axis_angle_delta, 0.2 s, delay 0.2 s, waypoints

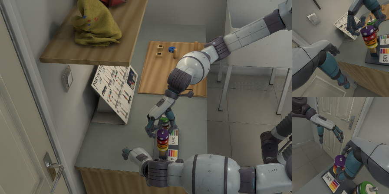R 684 321 176, -14 36 -92, 88 47 5, 34, tips 22 20 139, 23 96 141, 9 54 91. L 765 486 145, 17 -18 -97, -67 70 -25, 119, tips 22 14 152, 30 -130 154, 6 -130 154. Base. Camera 601 1229 1225, 12 -73 -67, -99 -12 -4

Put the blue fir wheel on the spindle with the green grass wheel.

right position: 0.5 -4.0 4.0; gripper: 3.4; thumb: 0.1 0.0 0.0; index: 0.0 0.0 0.0; middle: 0.0 0.0 0.0
left position: 0.1 0.0 0.0; rotation: 0.17 -0.52 0.84 0.4; middle: 0.0 0.0 0.0
base: 0.0 0.0 0.0
